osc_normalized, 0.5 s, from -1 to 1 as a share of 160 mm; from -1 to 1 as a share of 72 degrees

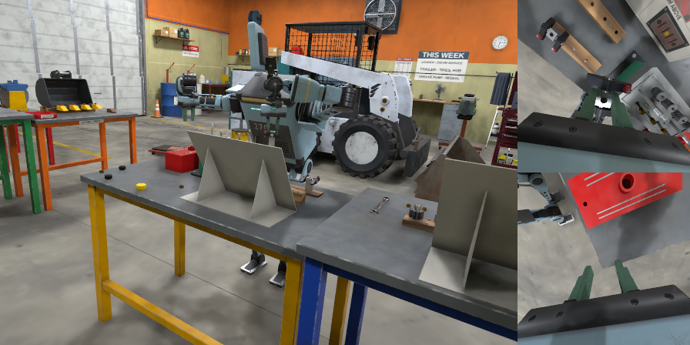R 377 -358 1007, 0 -1 -100, 99 -14 0, 40. L 469 237 1022, 0 1 -100, 51 -86 -1, 26. Base. Camera 1785 1018 1269, -81 -52 -27, -55 83 6

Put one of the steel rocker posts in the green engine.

[0.000, 0.000, 0.000, 0.000, 0.000, 0.000, 0.27, 0.117, -0.370, 0.437, 0.000, 0.003, -0.674, 1.00, 0.000, 0.000, 0.000]
